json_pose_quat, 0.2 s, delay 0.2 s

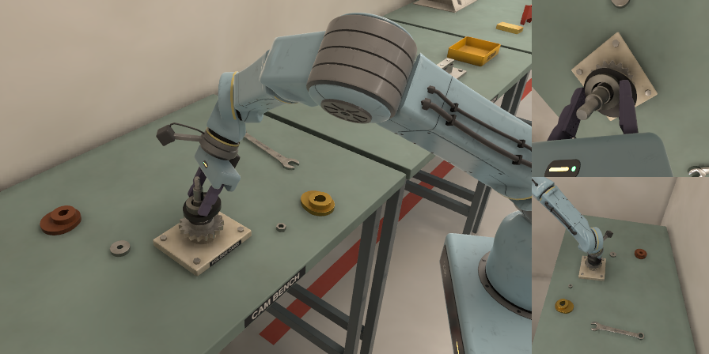R 639 -48 99, 41 28 -87, 57 -82 0, 45. Camera 394 638 639, 14 -80 -58, -99 -17 0
{"arm": {"position": [0.639, -0.048, 0.099], "rotation": [0.076, -0.922, -0.289, -0.245], "gripper": 0.045}}

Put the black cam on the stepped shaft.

{"arm": {"position": [0.639, -0.048, 0.085], "rotation": [0.077, -0.922, -0.288, -0.246], "gripper": 0.036}}
